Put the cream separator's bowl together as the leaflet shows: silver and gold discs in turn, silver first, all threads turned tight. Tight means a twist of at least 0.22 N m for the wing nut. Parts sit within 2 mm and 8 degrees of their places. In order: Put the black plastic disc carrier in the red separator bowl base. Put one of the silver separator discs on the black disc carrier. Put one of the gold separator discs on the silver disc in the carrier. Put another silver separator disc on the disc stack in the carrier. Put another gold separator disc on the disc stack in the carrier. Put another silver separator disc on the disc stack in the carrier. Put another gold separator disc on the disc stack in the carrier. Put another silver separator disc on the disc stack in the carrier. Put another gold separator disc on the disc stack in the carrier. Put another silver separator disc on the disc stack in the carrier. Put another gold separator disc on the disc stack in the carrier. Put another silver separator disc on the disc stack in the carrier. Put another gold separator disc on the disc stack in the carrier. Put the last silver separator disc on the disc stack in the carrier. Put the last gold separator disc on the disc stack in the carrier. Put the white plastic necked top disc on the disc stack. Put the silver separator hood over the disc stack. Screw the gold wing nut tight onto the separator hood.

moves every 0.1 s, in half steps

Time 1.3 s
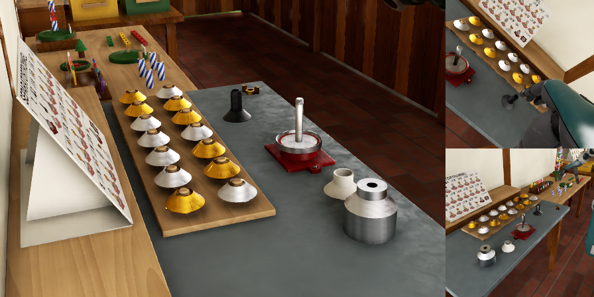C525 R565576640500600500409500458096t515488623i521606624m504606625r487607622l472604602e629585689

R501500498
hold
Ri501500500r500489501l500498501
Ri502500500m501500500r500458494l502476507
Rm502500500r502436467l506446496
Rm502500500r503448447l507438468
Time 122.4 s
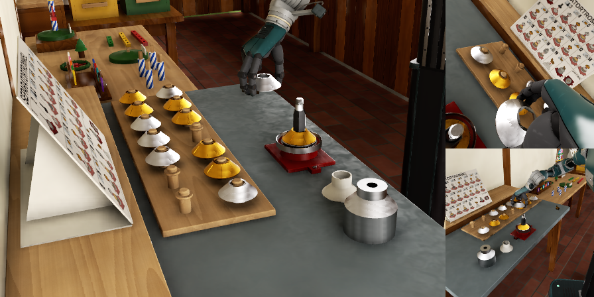C525 R526614571500600495425497434073t515503624i524590625m506591625r490541564l479539557e523569671

R595492469499488498500
R578496474498490499500
R553498482498494499500
R531498491499496498500
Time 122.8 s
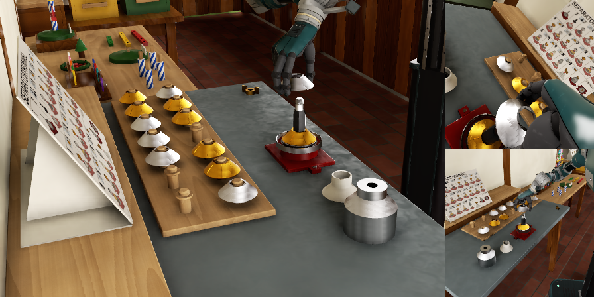C525 R542613566502600494429497429073t515503624i524590625m506591625r490541564l479539557e526577663

hold
hold
R502500501
hold
hold
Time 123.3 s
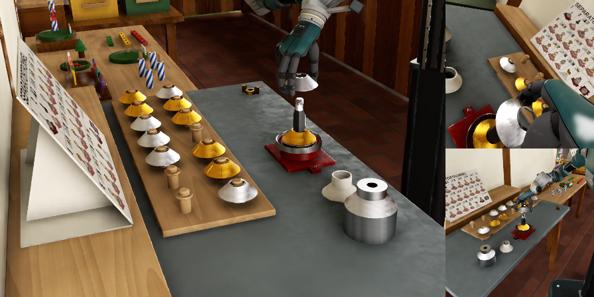C525 R543613565503600494430497429073t515503624i524590625m506591625r490541564l479539557e526578662

R502514499501500502500
R502530499e503502503
R504548501502500501500e506506506
R502560501503500503500
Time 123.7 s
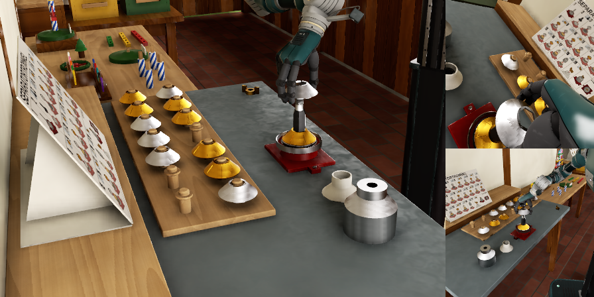C525 R543619565502600495430498429073t515503624i524590625m506591625r490541564l479539557e527579663

R502562501
R502556501
R502540501
R502528501
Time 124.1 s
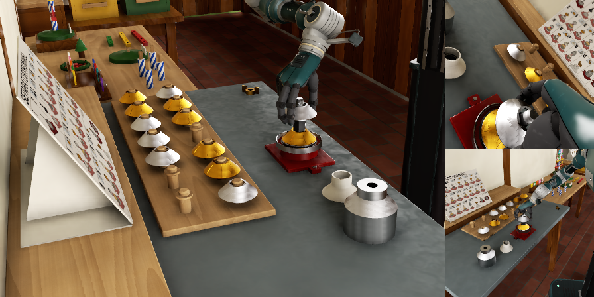C525 R543631566501600495430497429073t515503624i524590625m506591625r490541564l479539557e530582664

R502522499
R504522499
R504524501
R502526501
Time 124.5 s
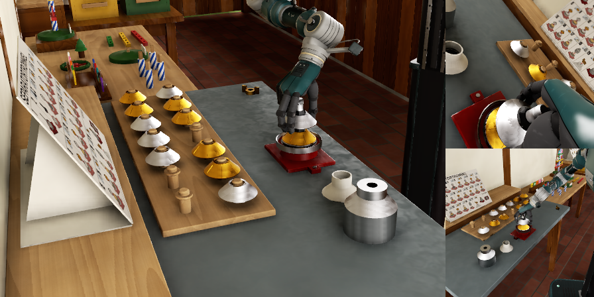C525 R543636565501600496430497429072t515503624i524590625m506591625r490541564l479539557e532584665

R502516499t501502500i499497500m500498500
hold
Rt501502500
hold
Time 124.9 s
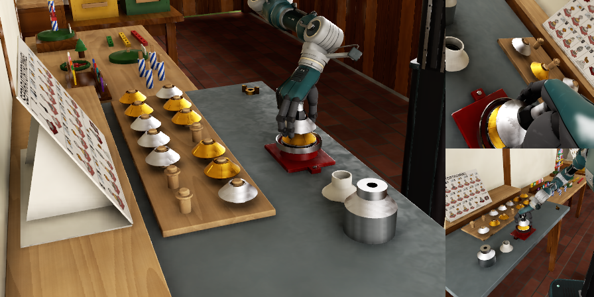C525 R543639565501600495430497429071t516504624i523589625m506589625r490541564l479539557e532584665

hold
Rt500501500i500499500
Rt500499500i500501500m500501500
Rt500498500i500502500m500502500
Rt500497500i500502500m500503500
Rt500497500i500503500m500503500
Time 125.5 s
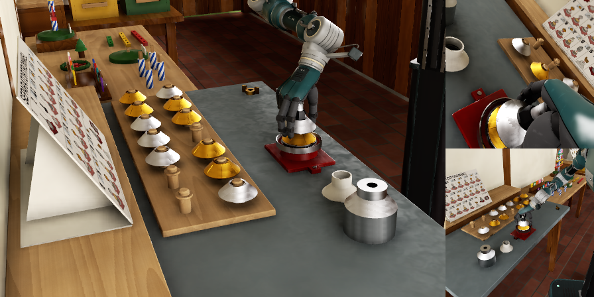C525 R543638565501600495430497429074t516502624i523591625m506591625r490541564l479539557e532584665

Rt500495500i500506500m500506500
Rt500490500i500510500m500510500r500500501l500500501
Rt500488499i500510500m500513500r500500502l500500502
Ri500506500
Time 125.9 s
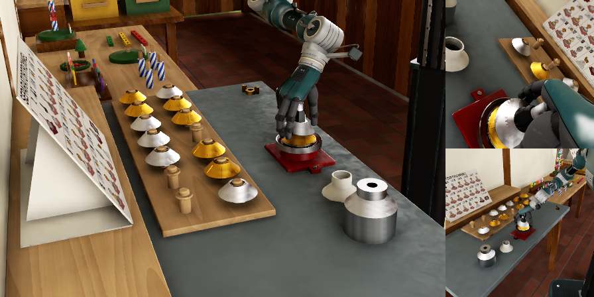C525 R543638565501600495430497429091t515494624i523600625m506599625r490541564l479539558e532584665

Ri500504499r500499501
hold
hold
hold
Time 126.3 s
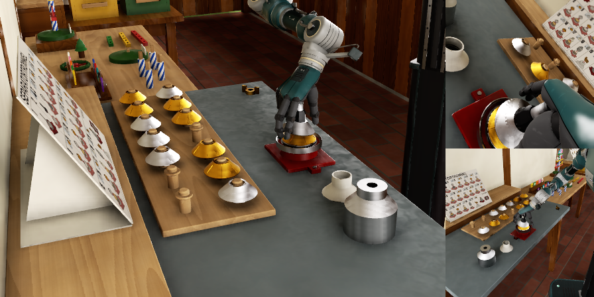C525 R543638565501600495430497429096t515488623i523606624m506606625r490540566l479539559e532584665

R502496501
R502484501500502500500
R504468499500504500500e488490495
R503442497501506502500
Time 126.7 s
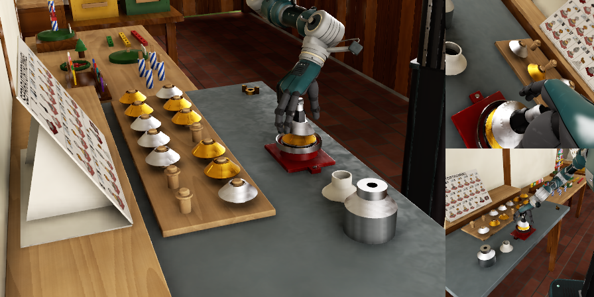C525 R544635565501600495429497430096t515488623i523606624m506606625r490540566l479539559e531583664

R499418498501508502500
R487408498501512502500
R465412496502514501500
R437442492502512499500e472466492
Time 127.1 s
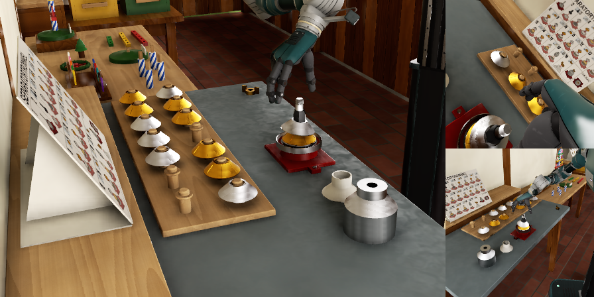C525 R538615565499600496423497436096t515488623i523606624m506606625r490540566l479539559e527580660

R412476492500512500500
R399502491501512502500
R399516491501512502500
R403530492501510502500
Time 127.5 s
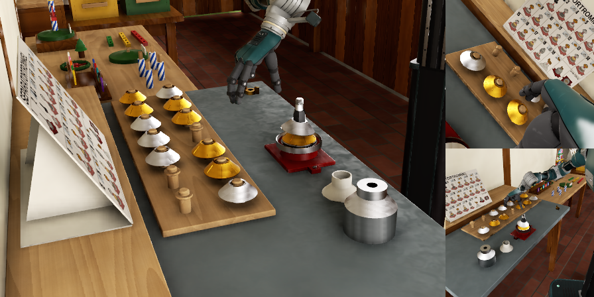C525 R518616563499600497418497442096t515488623i523606624m506606625r490540566l479539559e524575661

R408542493501510502500
R410548492501512502500
R412550493501512502500
R425556494501512504500e500506479
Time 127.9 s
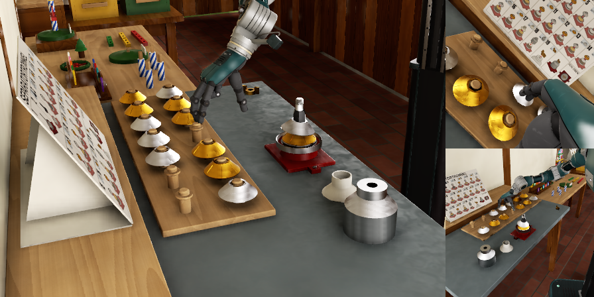C525 R496628561499600498413498450096t515488623i523606624m506606625r490540566l479539559e524575659

R442562495499510504500
R470554497499508502500
R492538500
R502518501501502502500
